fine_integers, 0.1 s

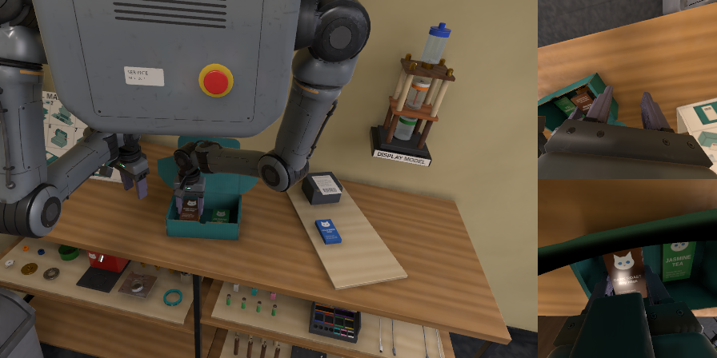R 350 20 57, 0 0 -100, -9 -100 0, 57. L 315 178 163, 9 -1 -100, 64 76 5, 50. Base. Camera -571 -55 836, 81 -15 -57, -12 -99 10
34973,1980,5677,31343,-1428,3,5659,31503,17782,16321,10491,28705,310,4982,0,0,0

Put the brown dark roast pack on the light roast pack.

34954,1988,4076,31373,-1429,15,5393,31487,17774,16314,10491,28708,305,4982,9,-13,-3
